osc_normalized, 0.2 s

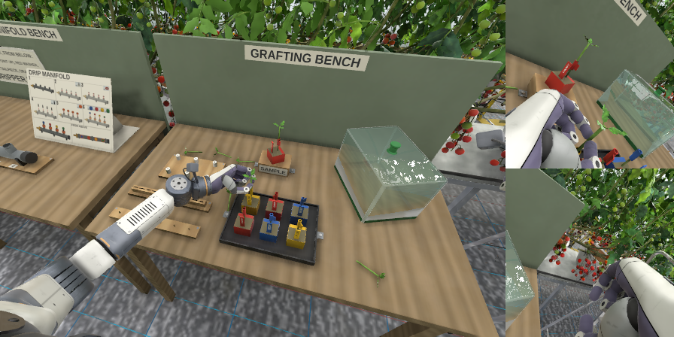R 549 -376 344, 35 -19 -92, 81 -43 40, 10, tips 18 29 107, 18 64 108, 6 43 74, -10 40 66, -22 39 60. L 586 135 126, 0 -96 -26, -100 1 -4, 0, tips 17 -36 106, 19 -53 107, 6 -44 68, -10 -41 61, -21 -40 55. Base. Head 15 45. Camera 129 21 665, 68 18 -71, 26 -97 0

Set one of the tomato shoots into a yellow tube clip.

[0.000, 0.000, 0.000, 0.000, 0.000, 0.000, 0.84, 0.000, 0.000, 0.000, 0.000, -0.008, 0.000, 0.000, 0.000, 0.000, 0.000, 0.000, 0.000, 0.000, 0.000, 0.000, 0.000, 0.000, 0.000, 0.000, 0.000, 0.000, 0.91, 0.003, 0.029, 0.002, -0.006, -0.041, 0.001, 0.000, 0.000, 0.000, 0.000, 0.000, 0.000, 0.000, 0.000, 0.000, 0.000, 0.000, 0.000, 0.000, 0.000]
